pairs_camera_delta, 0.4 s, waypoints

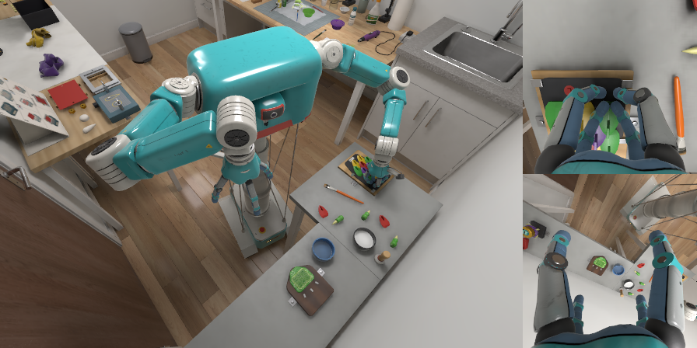R -44 31 610, -1 55 83, 89 -38 26, 126, tips 0 -73 123, 72 0 123, 0 72 123, -72 0 123. L 487 35 1097, 12 65 75, -7 76 -65, 13, tips 0 16 123, 16 0 123, 0 -10 119, -11 0 120. Base. Camera 965, 1 -55 -83

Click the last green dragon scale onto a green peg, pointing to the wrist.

R: position x=+2 y=+1 z=+0 rotation rx=+0.0 ry=-0.1 rz=+0.0 | L: position x=-2 y=+7 z=+19 rotation rx=+0.4 ry=-0.3 rz=+0.2 grip=+11 thumb thumb_x=+0 thumb_y=+0 thumb_z=+0 index index_x=+0 index_y=+0 index_z=+0 middle middle_x=+0 middle_y=-11 middle_z=+6 ring ring_x=-10 ring_y=+0 ring_z=+5 | base forward=+0 left=+0 turn_left=+0.0
